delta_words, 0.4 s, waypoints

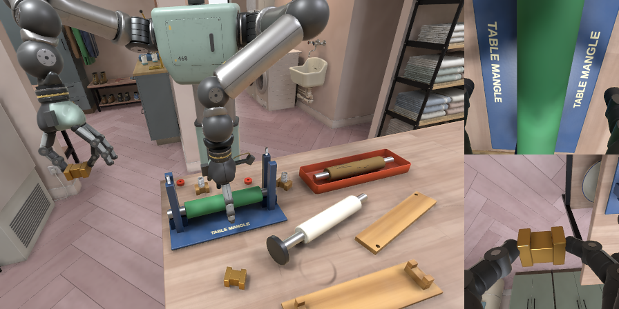R -390 300 489, 6 98 -21, 97 0 26, 40, tips 0 -30 144, 23 78 145, 0 28 146, -23 78 145. L -47 475 534, 0 100 0, 27 0 -96, 126, tips 0 73 146, 23 -101 130, 0 -74 147, -23 -102 129. Base. Camera 544, -3 52 86, 100 5 0

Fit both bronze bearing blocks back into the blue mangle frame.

R up 1 tipaway 0 close 15t500529488i500500500m500456478r500500500 L up 21 close 17t500490499i500499499m500513500r500500500 B500500500
